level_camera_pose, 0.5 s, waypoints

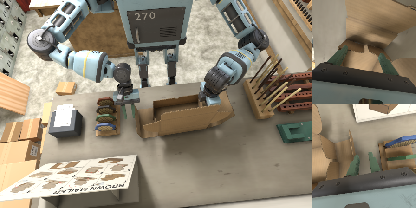R -150 758 339, 4 83 -56, -99 -6 -16, 27. L 204 755 385, 0 100 -1, 22 -1 -98, 88. Base. Camera 840, -3 89 46, 100 4 0
R463690335504583444401494484027 L551689346500600499522499402088 B500500500

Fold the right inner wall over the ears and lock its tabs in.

R475683336527581448404522484060 L552693347501600499521499402089
